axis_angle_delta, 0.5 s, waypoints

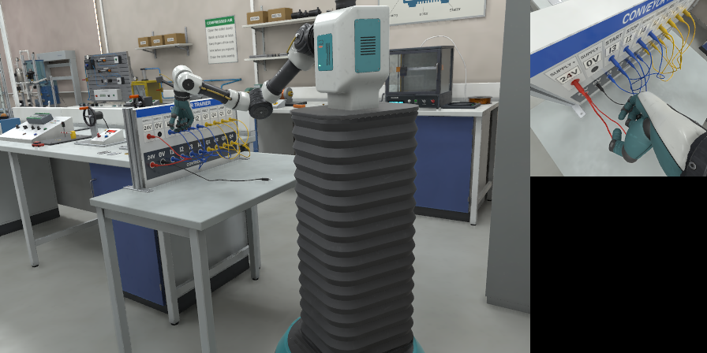R 453 -521 1018, 47 18 -86, -53 -72 -44, 8, tips 17 31 107, 18 64 108, 6 43 74, -10 40 66, -22 39 59. Base. Camera 832 1214 1256, -39 -89 -25, -91 41 -6

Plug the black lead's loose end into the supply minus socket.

position: -2.7 3.4 -2.7; rotation: 0.34 0.32 0.89 23.0; gripper: 0.8; thumb: 0.0 0.0 0.0; index: 0.0 0.0 0.0; middle: 0.0 0.0 0.0; ring: 0.0 0.0 0.0; little: 0.0 0.0 0.0
base: 0.0 0.0 0.0
